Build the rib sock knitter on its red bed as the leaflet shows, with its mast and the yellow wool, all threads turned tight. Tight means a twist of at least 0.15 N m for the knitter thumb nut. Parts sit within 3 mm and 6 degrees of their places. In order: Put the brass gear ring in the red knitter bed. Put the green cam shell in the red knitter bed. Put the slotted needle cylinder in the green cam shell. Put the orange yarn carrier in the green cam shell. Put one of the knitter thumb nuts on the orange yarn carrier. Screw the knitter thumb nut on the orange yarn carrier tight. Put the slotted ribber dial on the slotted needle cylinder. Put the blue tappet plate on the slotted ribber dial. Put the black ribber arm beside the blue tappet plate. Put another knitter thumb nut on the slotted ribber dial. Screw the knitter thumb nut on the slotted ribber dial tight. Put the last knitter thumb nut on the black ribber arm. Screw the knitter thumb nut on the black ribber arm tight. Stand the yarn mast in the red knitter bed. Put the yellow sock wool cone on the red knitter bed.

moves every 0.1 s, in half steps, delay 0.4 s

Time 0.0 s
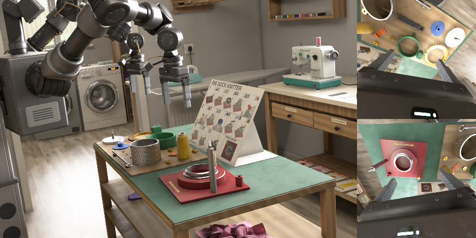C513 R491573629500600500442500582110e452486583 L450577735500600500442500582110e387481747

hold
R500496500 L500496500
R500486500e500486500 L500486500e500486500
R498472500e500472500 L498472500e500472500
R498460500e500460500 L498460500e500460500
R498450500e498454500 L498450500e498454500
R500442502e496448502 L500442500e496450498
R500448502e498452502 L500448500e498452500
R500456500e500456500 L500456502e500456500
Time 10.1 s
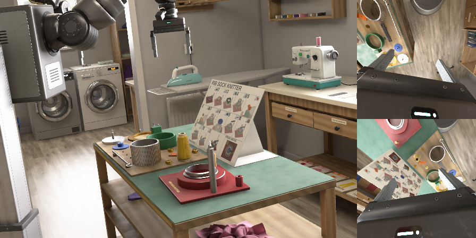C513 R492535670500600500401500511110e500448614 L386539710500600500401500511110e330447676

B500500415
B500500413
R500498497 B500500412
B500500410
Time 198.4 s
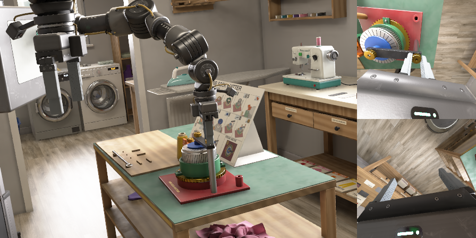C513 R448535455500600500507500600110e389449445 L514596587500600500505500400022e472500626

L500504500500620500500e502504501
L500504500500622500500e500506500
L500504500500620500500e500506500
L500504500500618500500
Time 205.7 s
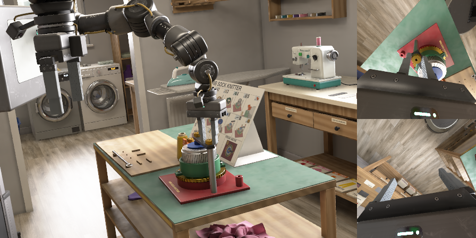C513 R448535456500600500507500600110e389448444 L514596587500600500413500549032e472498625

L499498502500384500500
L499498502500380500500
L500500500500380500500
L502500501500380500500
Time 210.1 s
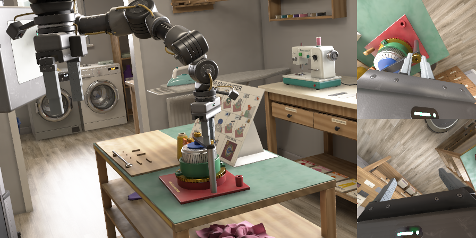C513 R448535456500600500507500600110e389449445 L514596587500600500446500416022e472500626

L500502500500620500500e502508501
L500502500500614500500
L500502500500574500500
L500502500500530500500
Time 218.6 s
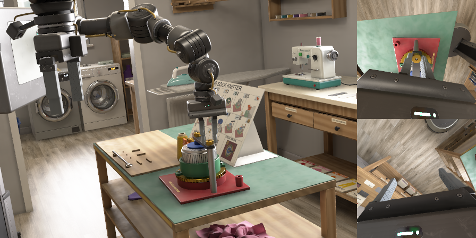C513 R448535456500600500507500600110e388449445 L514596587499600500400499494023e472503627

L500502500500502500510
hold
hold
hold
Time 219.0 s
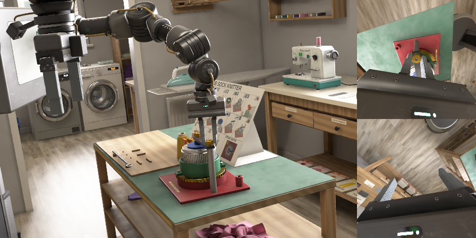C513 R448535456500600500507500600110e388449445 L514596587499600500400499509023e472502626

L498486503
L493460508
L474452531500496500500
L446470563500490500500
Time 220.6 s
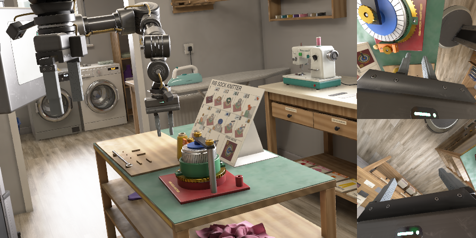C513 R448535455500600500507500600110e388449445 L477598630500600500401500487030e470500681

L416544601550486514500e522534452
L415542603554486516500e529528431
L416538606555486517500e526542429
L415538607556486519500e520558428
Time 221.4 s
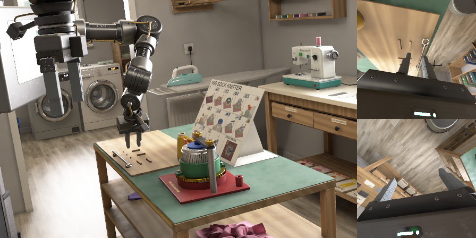C513 R448535455500600500507500600110e389449445 L442616671484588545406499466030e468513683

L491520511
L497514501502500501500
L500506500
hold
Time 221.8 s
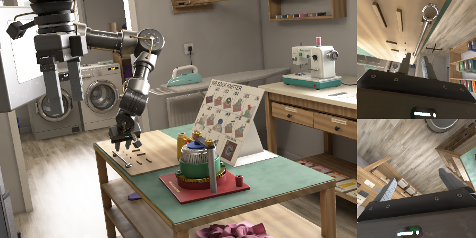C513 R448535456500600500507500600110e389448445 L431622686472572564408500460030e469525675

hold
hold
hold
hold
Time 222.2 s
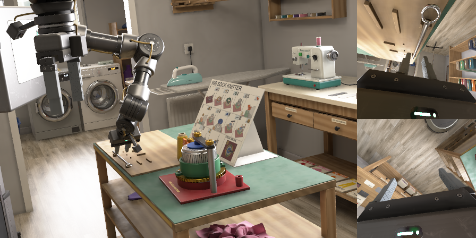C513 R448535456500600500507500600110e389448445 L430624686472571565408500460030e469528673

L500524500
L499544502
L499548502
L502536501
L500522500
L498514499
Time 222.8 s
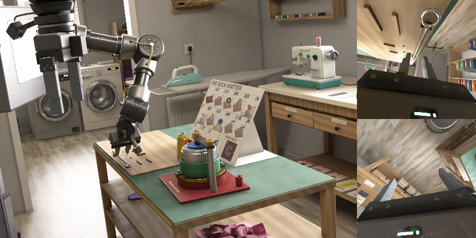C513 R448535455500600500507500600110e389448445 L430627686472571565408500460030e468529673

hold
hold
hold
L500500500500500500470
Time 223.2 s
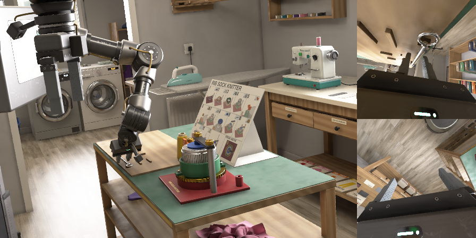C513 R448535456500600500507500600110e389448445 L430634687471571565408500460030e467536672

hold
hold
L500500500
hold
hold
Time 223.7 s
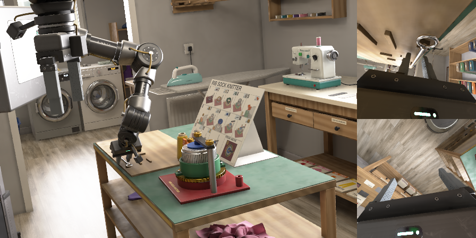C513 R448535456500600500507500600110e389448445 L430634686472571565408500460027e467536671

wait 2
L503472499
L512442496
L544430482
L575434468
L595438459502502501500e527424455
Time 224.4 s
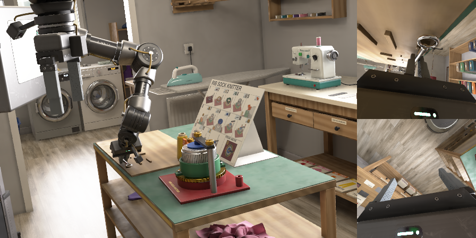C513 R448535456500600500507500600110e389448445 L430634686472571565408500460009e467536671

L601438456e527418435
L601438456e521418438
L599436455
L595436454500502500500e510440448
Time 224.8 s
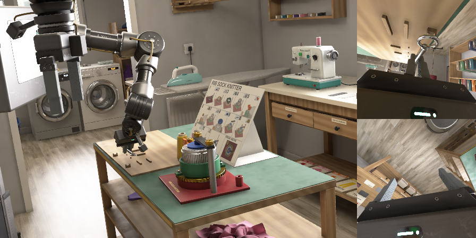C513 R448535456500600500507500600110e389448445 L438622683472571565408500460009e470525671

L595436454e505438433
L597448451e502456427
L604458443501504498500e500480423
L606466440497504498500e497498431
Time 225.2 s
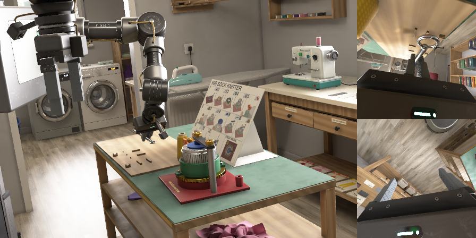C513 R448535455500600500507500600110e389449445 L459610674472571565408500461009e474509660

L605470437489504496500e496500444
L602482431472502488500
L602486423456502480500
L603486417443504478500
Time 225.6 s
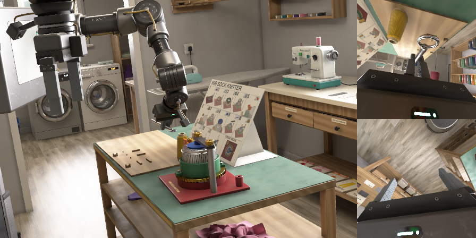C513 R448535456500600500507500600110e389449445 L479599664473571565408500462009e475500646

L602488412437504476500
L597486404434504474500e502490574
L590484400432502473500e501504580
L581480399429502474500e498512585
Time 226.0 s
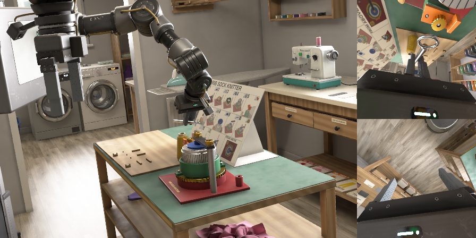C513 R448535455500600500507500600110e388449445 L500594649480583552407500464009e474498639

L572476396429502474500
L557472394427502475500
L544476396427502475500
L530486404430502477500
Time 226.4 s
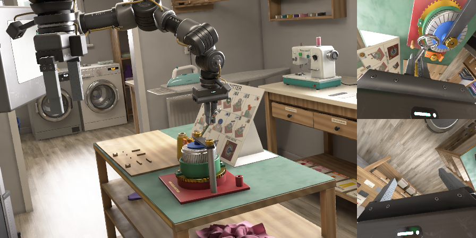C513 R448535455500600500507500600110e389448445 L520591629496599511406500466009e475495651

L518500415438502479500
L509508438453500486500
L501508463470500491500
L499506483
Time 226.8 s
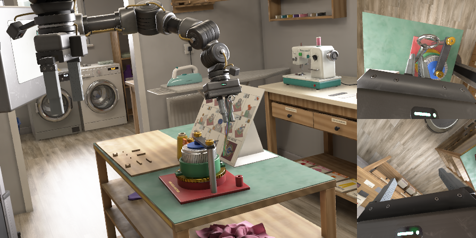C513 R448535456500600500507500600110e389448444 L532586608512592462405500469009e473501667

L499506495495500497500
hold
L499500502
hold
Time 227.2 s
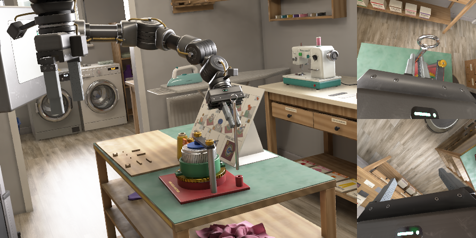C513 R448535456500600500507500600110e389448445 L535587595520573434405500470009e471514675

hold
hold
hold
hold
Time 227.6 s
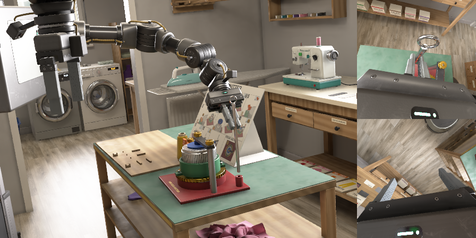C513 R448535455500600500507500600110e389448445 L535588594521571433405500470009e471516675

hold
L499508502
L499516502
L498518499
L498514499
L498514499
L499514502
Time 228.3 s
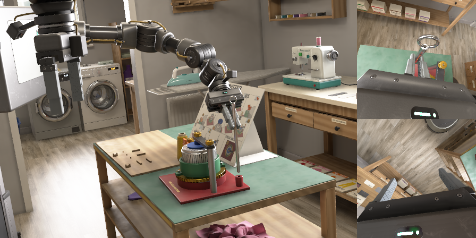C513 R448535456500600500507500600110e389448445 L535588594521571433405500470009e471516675

hold
L500502500
hold
hold
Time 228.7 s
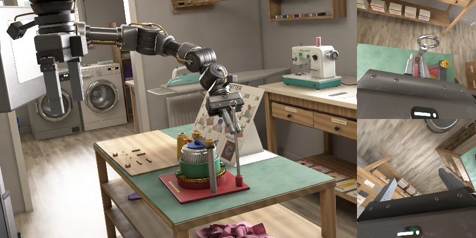C513 R448535456500600500507500600110e389448445 L535592594521571433405500470009e471518674

hold
L499506502
L499514502
L500518500
L500514500
L500512500
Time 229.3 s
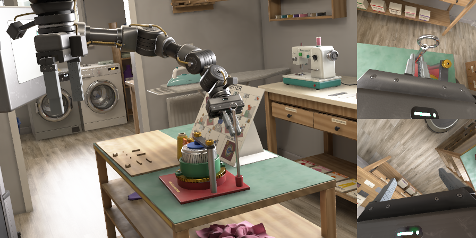C513 R448535455500600500507500600110e389448445 L535593594521571433405500470009e471519674

L499514502
L499514502
L499512502
L500506500
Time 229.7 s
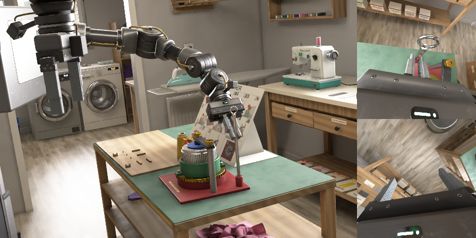C513 R448535456500600500507500600110e389448445 L535596594521571433405500470009e470521673

hold
hold
L500504500500500500521
hold
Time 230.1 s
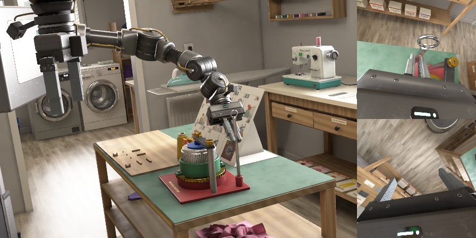C513 R448535456500600500507500600110e389448445 L535599594521571433405500470009e470523672

hold
hold
hold
hold
L496490507
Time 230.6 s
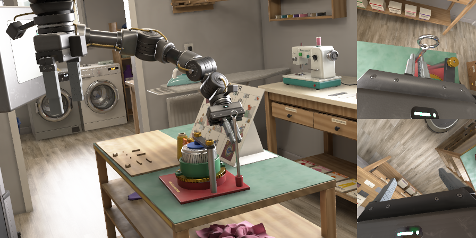C513 R448535456500600500507500600110e389448445 L535599594521571433405500470013e470523672

L491474523
L489466533
L489466533
L492474525499500502500
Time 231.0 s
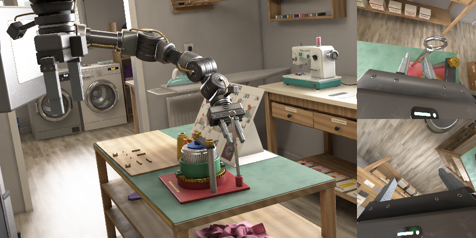C513 R448535456500600500507500600110e389448445 L535600594521571433405500470030e470524672

L495482516
L498492508
hold
hold
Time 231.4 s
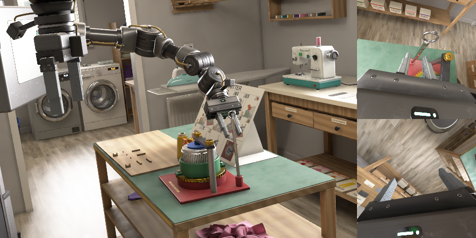C513 R448535456500600500507500600110e389448445 L533594599522571433405500470030e469520679

hold
hold
hold
L500514484502500497500
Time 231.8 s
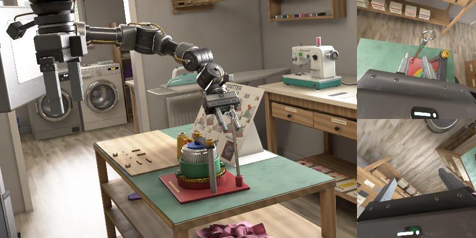C513 R448535455500600500507500600110e389448445 L533592602521571432405500470030e468518682

L502530469
L504534463503500495500
L507528469
L505520480502498497500
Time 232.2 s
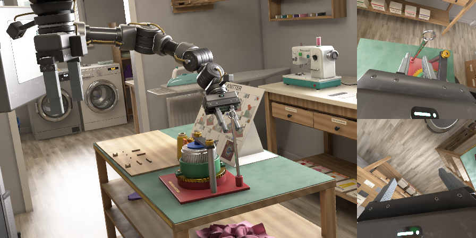C513 R448535456500600500507500600110e389448445 L533592602521571432405500470030e468518682

L502514489
hold
L498500499
hold
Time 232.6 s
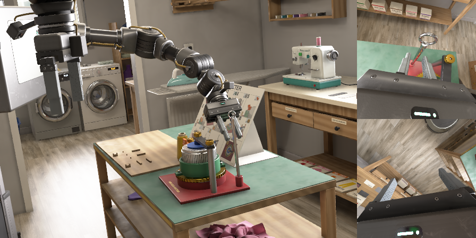C513 R448535455500600500507500600110e389448445 L534597595523571434405503470030e470522676

L500500500500500500470
hold
L500500500
hold
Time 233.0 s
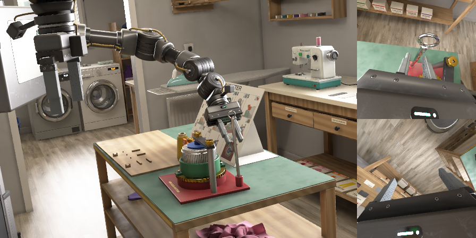C513 R448535456500600500507500600110e389448445 L534599594524571434405504469030e470523674

hold
hold
L502498501
L505496503498500503500
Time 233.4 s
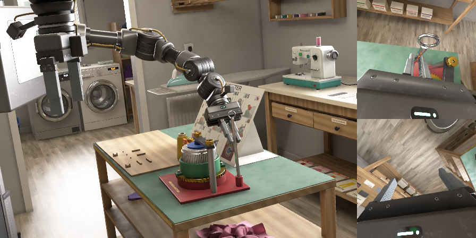C513 R448535455500600500507500600110e389448445 L534599594524571434405504469009e470523674

L508498502497500505500
L506502501497500505500
L502504501
hold
hold
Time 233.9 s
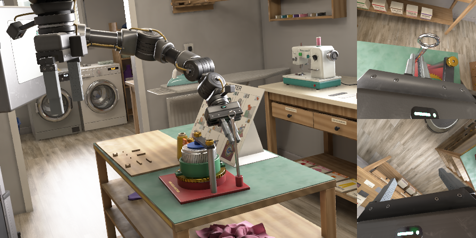C513 R448535455500600500507500600110e389448445 L534599594523571434405503469009e470523674

hold
hold
L502502501500500500521
hold
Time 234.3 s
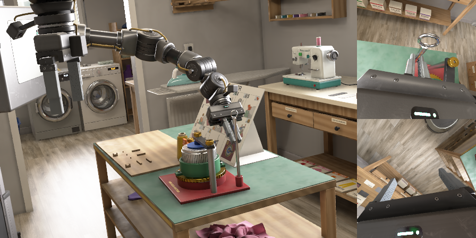C513 R448535456500600500507500600110e389448445 L535599594522571433405500469009e470523672

hold
hold
hold
hold
L496490507
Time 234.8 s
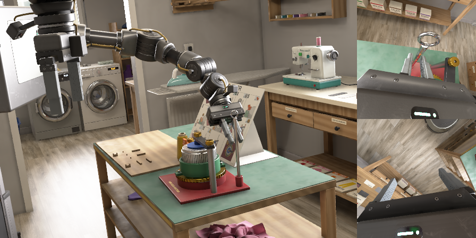C513 R448535456500600500507500600110e389448445 L535600595522571433405500469027e470524672

L491476523
L489466533
L489468533
L492474525
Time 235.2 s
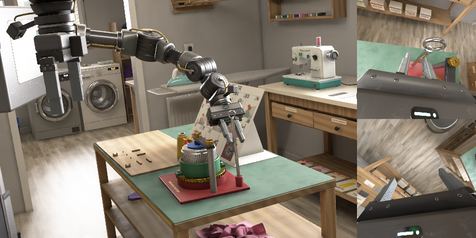C513 R448535456500600500507500600110e389448445 L535600595522571433405500469030e470524672

L495482516
L496490507
hold
hold
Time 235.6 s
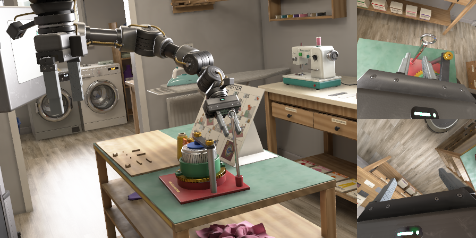C513 R448535456500600500507500600110e389448445 L533594601522571433405501469030e469520679

hold
hold
L503514488
L506528474499500497500
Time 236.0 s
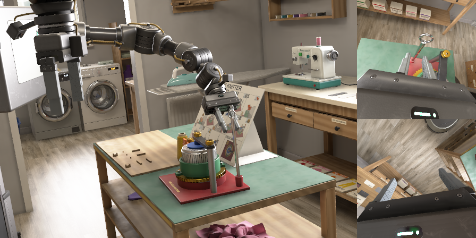C513 R448535455500600500507500600110e389448445 L532592602522571433405500469030e468518682

L505534468498500496500
L506528474498500496500
L506520483
L503512490
